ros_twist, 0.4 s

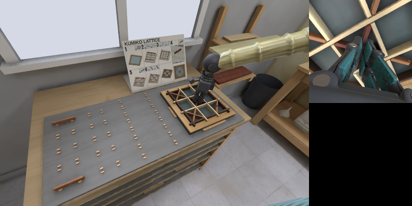R 593 -440 60, 0 0 -100, 61 -79 0, 7. Base. Camera 268 131 621, 54 -43 -72, -55 -83 8

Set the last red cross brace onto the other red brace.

twist: {linear: {x: 0.000, y: 0.000, z: -0.022}, angular: {x: 0.00, y: 0.00, z: 0.00}}
gripper: {position: 0.000}
cmd_vel: {linear: {x: 0.000, y: 0.000}, angular: {z: 0.000}}
